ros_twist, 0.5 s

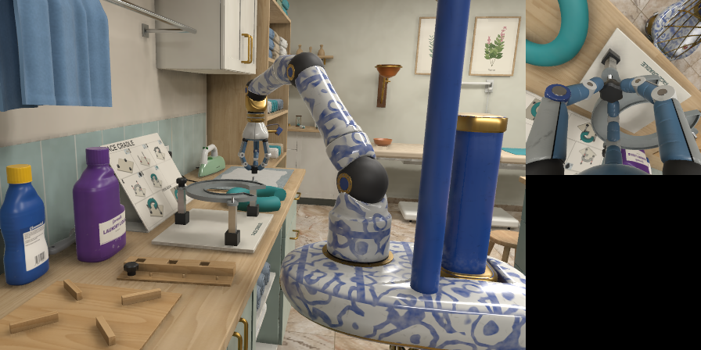R 388 -448 191, 0 0 -100, -12 99 0, 28, tips 0 -23 147, 17 9 146, -20 11 146. Base. Camera 121 964 452, 16 -97 -20, -98 -17 2

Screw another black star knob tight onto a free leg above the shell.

twist: {linear: {x: 0.004, y: -0.003, z: -0.016}, angular: {x: -0.07, y: -0.05, z: 0.00}}
gripper: {position: 0.012}
thumb: {thumb_x: 0.000, thumb_y: 0.000, thumb_z: 0.000}
index: {index_x: 0.000, index_y: 0.000, index_z: 0.000}
middle: {middle_x: 0.000, middle_y: -0.002, middle_z: 0.000}
cmd_vel: {linear: {x: 0.000, y: 0.000}, angular: {z: 0.000}}
